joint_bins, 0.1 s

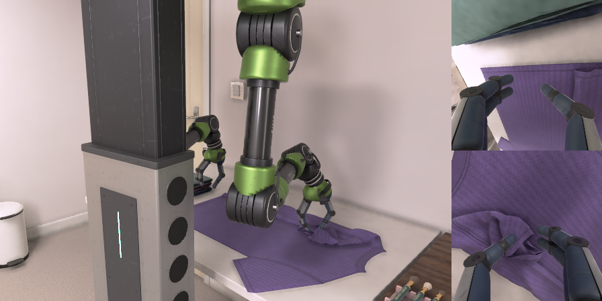R joints -9 -16 117 -34 -78 -122, 400 -231 63, 0 0 -100, -66 75 0, 31, tips 0 -25 146, 12 24 147, -12 23 147. L joints 7 2 104 14 -90 154, 456 248 86, -33 5 -94, 86 -39 -32, 44, tips 0 31 146, 12 -29 147, -12 -30 147. Torso joints 671. Base. Camera -679 -652 590, 79 57 -25, 59 -81 1

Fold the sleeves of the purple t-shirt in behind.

128 127 124 129 135 128 63 128 128 128 128 128 128 128 128 128 128 128 128 128 128 128 88 128 128 128 128 128 128 128 128 128 128 128 128 128
